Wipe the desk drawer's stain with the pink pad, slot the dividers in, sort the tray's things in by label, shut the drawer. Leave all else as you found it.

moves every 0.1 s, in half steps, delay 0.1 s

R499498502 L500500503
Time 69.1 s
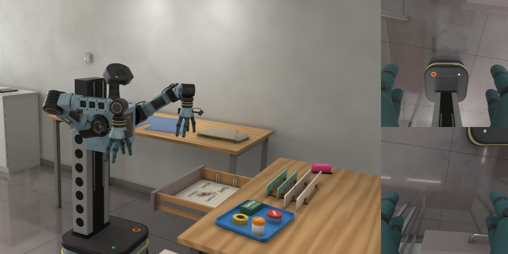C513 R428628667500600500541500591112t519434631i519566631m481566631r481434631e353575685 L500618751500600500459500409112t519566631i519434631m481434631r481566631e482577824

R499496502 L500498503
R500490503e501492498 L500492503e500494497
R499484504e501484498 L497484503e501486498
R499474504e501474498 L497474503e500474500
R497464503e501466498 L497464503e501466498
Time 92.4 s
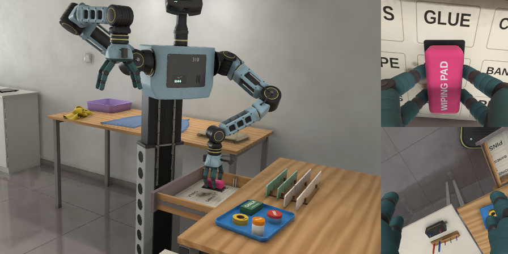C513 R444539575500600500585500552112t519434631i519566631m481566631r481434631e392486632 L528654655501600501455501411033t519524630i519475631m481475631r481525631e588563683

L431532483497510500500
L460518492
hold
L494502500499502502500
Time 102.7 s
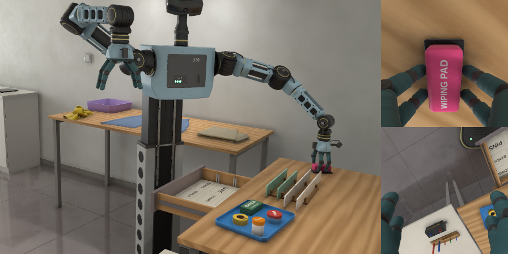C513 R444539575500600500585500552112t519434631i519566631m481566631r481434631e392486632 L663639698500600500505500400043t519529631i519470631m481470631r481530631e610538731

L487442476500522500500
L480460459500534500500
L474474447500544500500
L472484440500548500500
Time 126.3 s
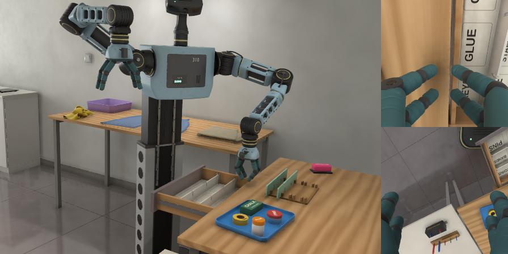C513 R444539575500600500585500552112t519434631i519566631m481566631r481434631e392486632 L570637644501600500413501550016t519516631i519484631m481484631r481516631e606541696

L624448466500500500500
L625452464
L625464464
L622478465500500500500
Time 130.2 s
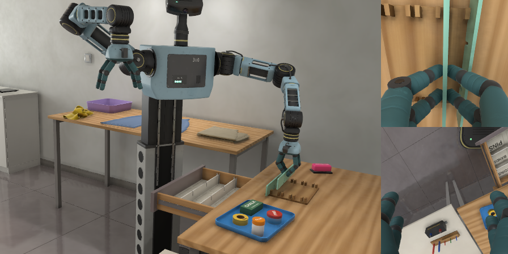C513 R444539575500600500585500552112t519434631i519566631m481566631r481434631e392486632 L605626633500600499411500546000t519508630i519493631m481493630r481508630e609534701

L403486515497450500500
L399498517497448500500
L398504515497448500500
L396512517497448500500
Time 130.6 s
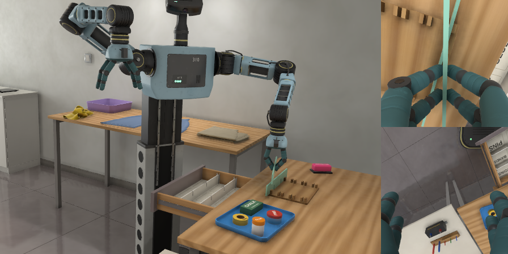C513 R444539575500600500585500552112t519434631i519566631m481566631r481434631e392486632 L591622635501600498402502522000t519508630i519493631m481493630r481508630e609532702

L396518517497448500500
L398522518497446500500
L399524517497446500500
L399526517497446500500e479526456
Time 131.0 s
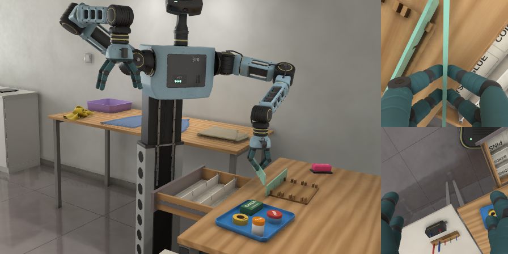C513 R444539575500600500585500552112t519434631i519566631m481566631r481434631e392486632 L573625638503600497400502490000t519508630i519493631m481493630r481508630e607536696

L399526517497448500500
L398526518497448500500
L398526518497448500500
L396526517496446502500
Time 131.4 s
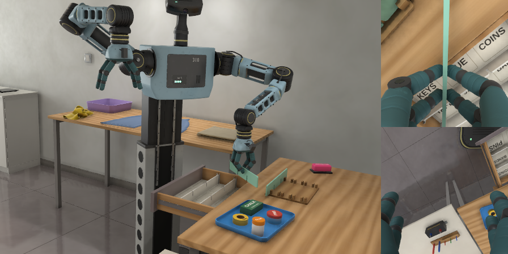C513 R444539575500600500585500552112t519434631i519566631m481566631r481434631e392486632 L557630640504600497407502463000t519508630i519493631m481493630r481508630e603541689

L396526517496446502500
L398524515496446502500
L399524517497448500500
L399526517497448500500
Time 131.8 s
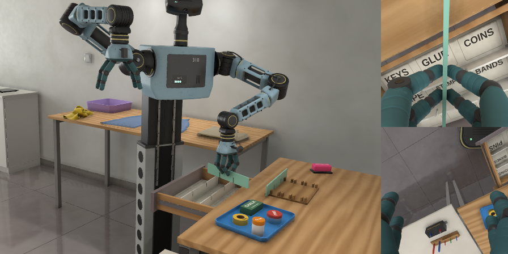C513 R444539575500600500585500552112t519434631i519566631m481566631r481434631e392486632 L541634642505600496422501438000t519508630i519493631m481493630r481508630e596549682

L399526517496448499500
L405524516496450499500
L419520515497458500500
L440514512497468500500
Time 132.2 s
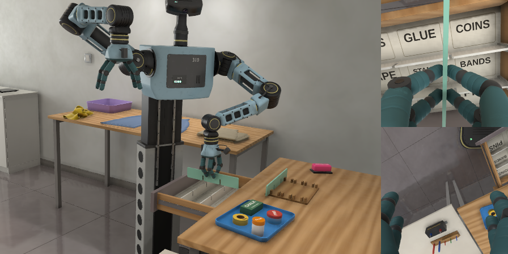C513 R444539575500600500585500552112t519434631i519566631m481566631r481434631e392486632 L527637644506600496439501421000t519508630i519493631m481493630r481508630e588556678

L464508509
hold
hold
hold
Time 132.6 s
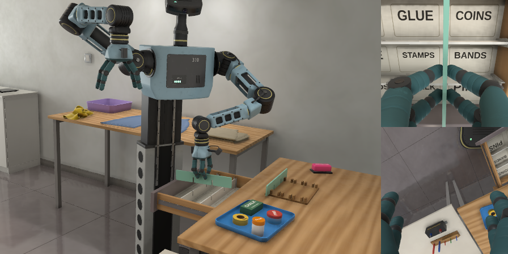C513 R444539575500600500585500552112t519434631i519566631m481566631r481434631e392486632 L520639645507600496450500413000t519508630i519493631m481493630r481508630e583561676

hold
L502506501507498498500
L503516500512498495500
L503526500512498495500
L502532501508498496500
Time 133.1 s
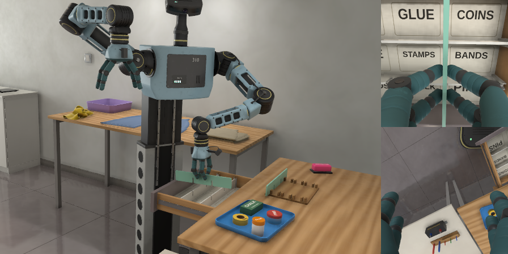C513 R444539575500600500585500552112t519434631i519566631m481566631r481434631e392486632 L520640645508600499451503413000t519508630i519493631m481493630r481508630e582561675

L498532506
L496530507
L496530507502500501500
L499532504502500504500
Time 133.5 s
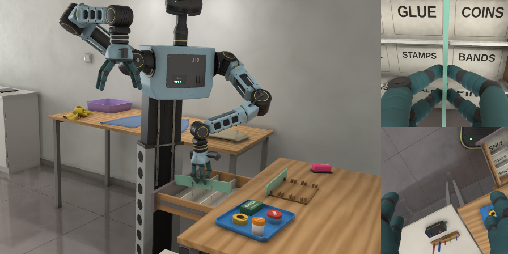C513 R444539575500600500585500552112t519434631i519566631m481566631r481434631e392486632 L520646646509600503452507413000t519508630i519493631m481493630r481508630e579564675

L503538500502500507500
L506544500505500510500
L506552500505500510500
L504556501
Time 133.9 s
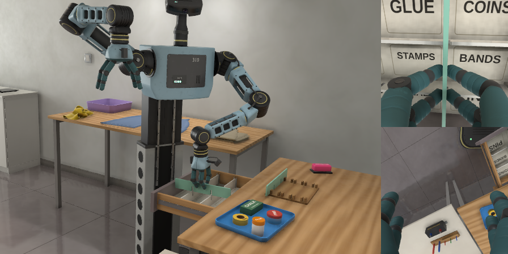C513 R444539575500600500585500552112t519434631i519566631m481566631r481434631e392486632 L520652645506600505452507413000t519508630i519493631m481492630r481508630e578566676

L504554501
L502544501500500503500
L502530501
hold
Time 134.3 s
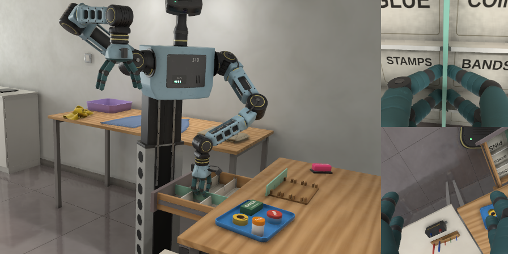C513 R444539575500600500585500552112t519434631i519566631m481566631r481434631e392486632 L520660645504600507452508413000t519508630i519493631m481492630r481508630e576569677

hold
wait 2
Lt500491497i500516492m500516492r500484492
Lt500497499i500505498m500505498r500495498
Lt500501500i500499500m500499500r500501500
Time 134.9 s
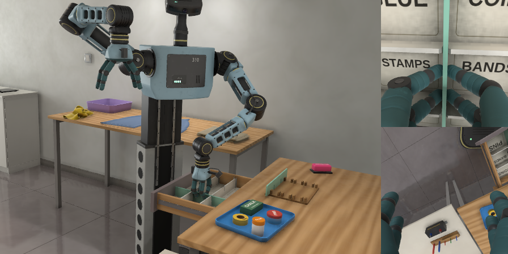C513 R444539575500600500585500552112t519434631i519566631m481566631r481434631e392486632 L520661645503600507452507413000t519509630i519493631m481492630r481508630e575569677

Lt500503500i500497500m500497500r500503500
Lt500505500i500495500m500495500r500505500
hold
Lt500502500i500495500m500496500r500504500
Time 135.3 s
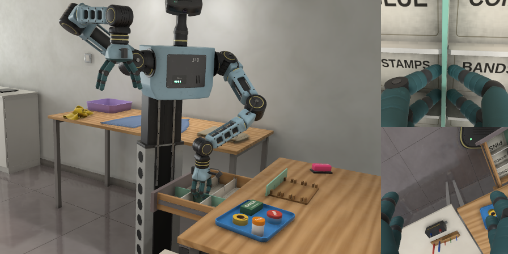C513 R444539575500600500585500552112t519434631i519566631m481566631r481434631e392486632 L520662645503600507452507413009t519513630i519488631m481488631r481512630e575570677

Lt500502500m500497500
L500494503r500502500
L500472503t500502500m500498500
L506448502500504500500t500501501i500499500
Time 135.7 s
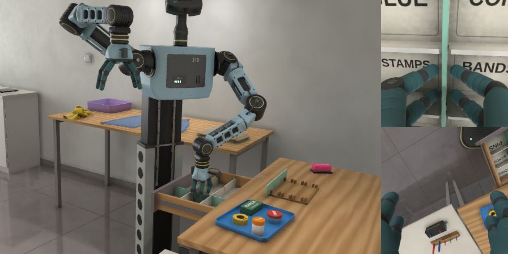C513 R444539575500600500585500552112t519434631i519566631m481566631r481434631e392486632 L520661645503600507452507413014t519515630i519485631m481485631r481515631e575570677

L526432501500514500500t500501501
L549430497499528502500r500501500
L569440496499540502500
L580454495500546503500
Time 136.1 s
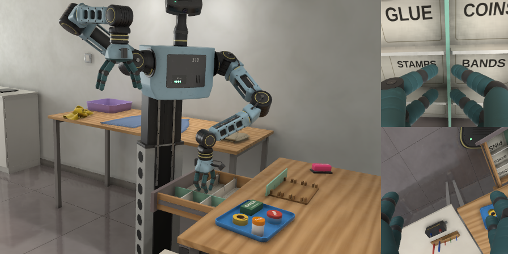C513 R444539575500600500585500552112t519434631i519566631m481566631r481434631e392486632 L526651645503600505442506419016t519516631i519484631m481484631r481516631e583563678

L585464496500550503500e556442514
L588468496500550503500e553444518
L586468494499550502500
L586470494499550502500
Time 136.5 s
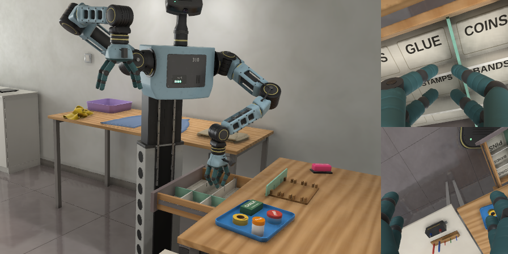C513 R444539575500600500585500552112t519434631i519566631m481566631r481434631e392486632 L539645643503600504422505437016t519516631i519484631m481484631r481516631e592554681

L586470494499552502500
L588470496500552503500
L588470496500552503500
L588470496500550503500
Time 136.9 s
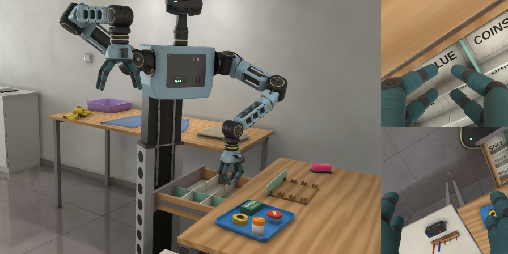C513 R444539575500600500585500552112t519434631i519566631m481566631r481434631e392486632 L553640642503600503408504461016t519516631i519484631m481484631r481516631e599547686

L586470494499550502500
L586470494499550502500
L586470494499552502500
L586470494499552502500
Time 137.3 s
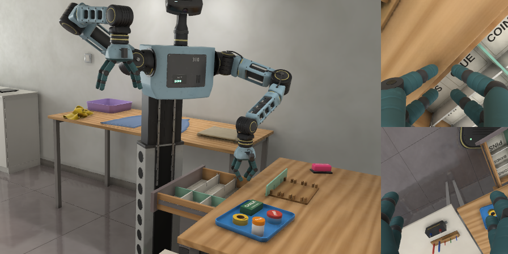C513 R444539575500600500585500552112t519434631i519566631m481566631r481434631e392486632 L566636641502600502401502488016t519516631i519484631m481484631r481516631e604541692

L586470494499552502500
L586470494499550502500
L586470494499550502500
L587470493499550502500
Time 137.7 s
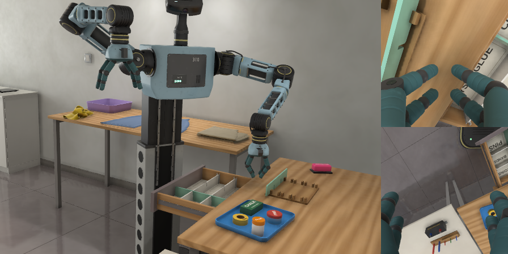C513 R444539575500600500585500552112t519434631i519566631m481566631r481434631e392486632 L578632640501600501401501512016t519516631i519484631m481484631r481516631e607537697

L586474494500552503500
L585478496502550501500
L574486497500544500500
L561492496500536500500
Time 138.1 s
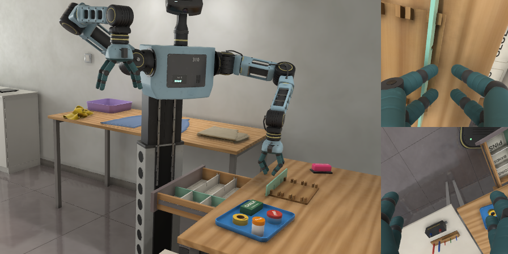C513 R444539575500600500585500552112t519434631i519566631m481566631r481434631e392486632 L591628639500600501408500538016t519516631i519484631m481484631r481516631e609534701

L539496497499524502500
L521498500
hold
hold
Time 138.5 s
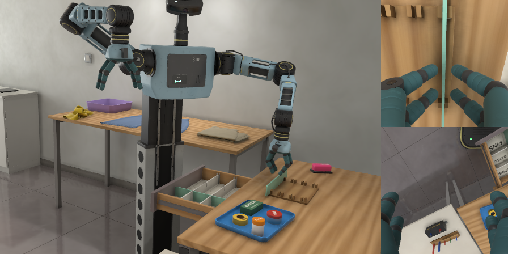C513 R444539575500600500585500552112t519434631i519566631m481566631r481434631e392486632 L598627638499600500413499550016t519516631i519484631m481484631r481516631e609533703

hold
hold
L500516503
L500534503500500497500
L499548502
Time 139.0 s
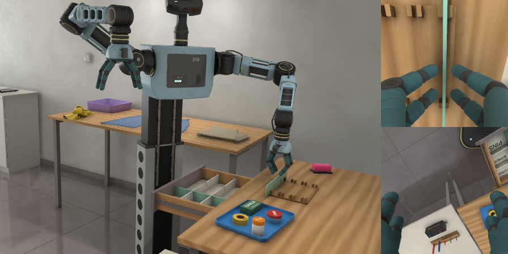C513 R444539575500600500585500552112t519434631i519566631m481566631r481434631e392486632 L598629638500600500413500550016t519516631i519484631m481484631r481516631e609534702

L499548502
L499534502
hold
hold
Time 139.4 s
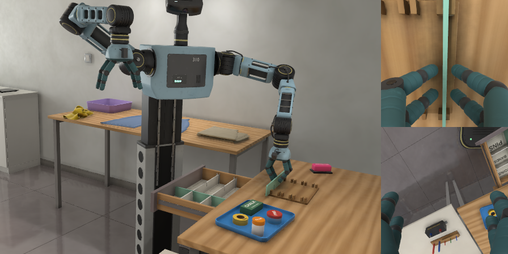C513 R444539575500600500585500552112t519434631i519566631m481566631r481434631e392486632 L598636638501600501413500550016t519516631i519484631m481484631r481516631e608537700

L500502503
hold
hold
Lt500495500i500505500m500504500r500496500
hold
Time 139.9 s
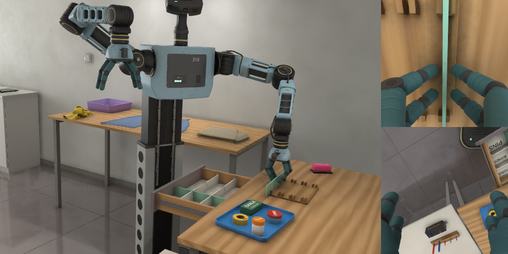C513 R444539575500600500585500552112t519434631i519566631m481566631r481434631e392486632 L598636638501600500413500550015t519516631i519484631m481484631r481516631e608537700

Lt500495500m500504500
Lt500495500i500505500m500504500r500496500
Lt500495500i500505500m500504500r500496500
Lt500495500i500505500m500504500
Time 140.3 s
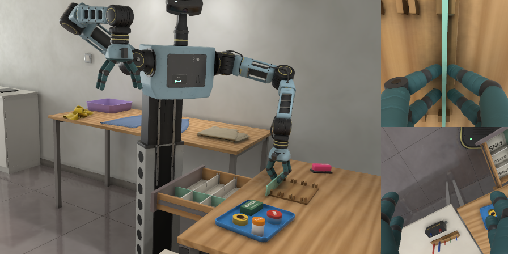C513 R444539575500600500585500552112t519434631i519566631m481566631r481434631e392486632 L598636638501600500413500550003t519509631i519490631m481489631r481511631e608537700

Lt500500499i500499500m500504501r500496501
Lt500500499i500499499m500499500r500496500
Lt500495498i500506498m500504498r500497499
Lt500489496i500515494m500512494r500490495
Lt500485493i500523489m500521489r500482489
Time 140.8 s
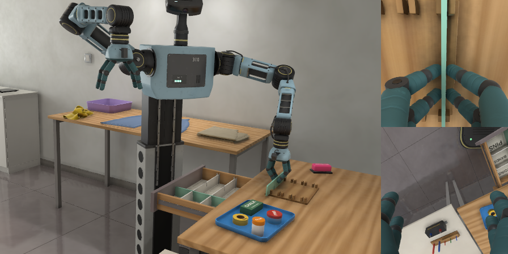C513 R444539575500600500585500552112t519434631i519566631m481566631r481434631e392486632 L598636638501600500413500550003t519509631i519490631m481490631r481508631e608537700

Lt500484492i500524487m500522488r500480488
L499494502
L499474502r500481489
L497452503e508470512
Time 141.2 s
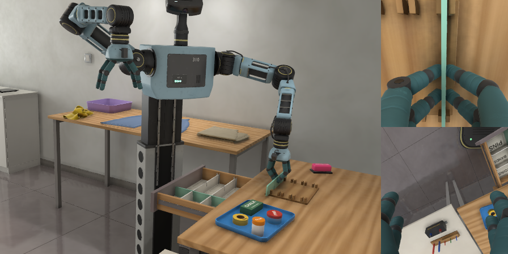C513 R444539575500600500585500552112t519434631i519566631m481566631r481434631e392486632 L598636638501600500413500550000t519507631i519492631m481492631r481507630e608537700

L484438510499490502500
L469440521499478502500
L451460529497466500500
L440484536498456499500
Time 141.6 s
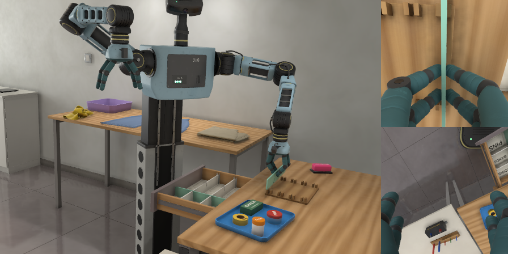C513 R444539575500600500585500552112t519434631i519566631m481566631r481434631e392486632 L595627640500600500410501545000t519507631i519492631m481492630r481507630e610532704

L434502541498452499500
L431512541497448500500
L430514543497448500500
L428516541497448500500
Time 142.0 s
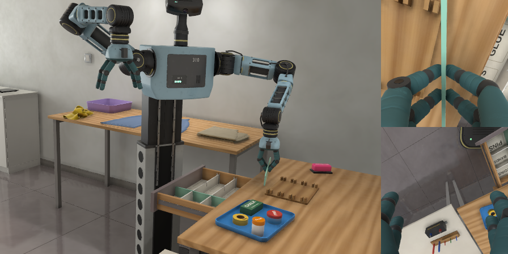C513 R444539575500600500585500552112t519434631i519566631m481566631r481434631e392486632 L587627645502600499403502524000t519507631i519492631m481492630r481507630e610532706

L428516544499448502500
L427516543499450502500
L430516543497450500500
L430516543497448500500
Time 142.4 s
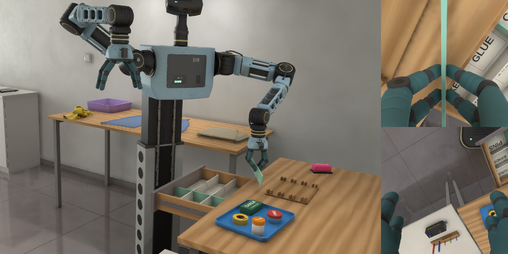C513 R444539575500600500585500552112t519434631i519566631m481566631r481434631e392486632 L574630652502600498400502493000t519507631i519492631m481492630r481507630e610536707

L430516543497448500500m500520489r500482490
L428516541497448500500
L428516541497448500500e489532485
L428516541497448500500e487534484
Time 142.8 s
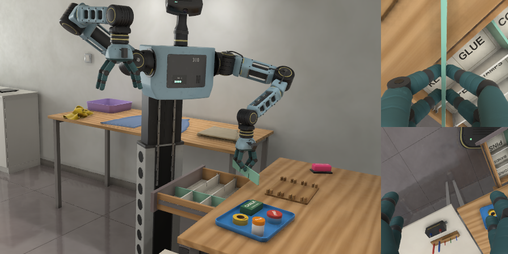C513 R444539575500600500585500552112t519434631i519566631m481566631r481434631e392486632 L563632658503600497406502465000t519507631i519492631m481492630r481507630e609541706

L430516543497448500500e486536483
L430516543497448500500
L430516543497448500500
L428516541497448500500
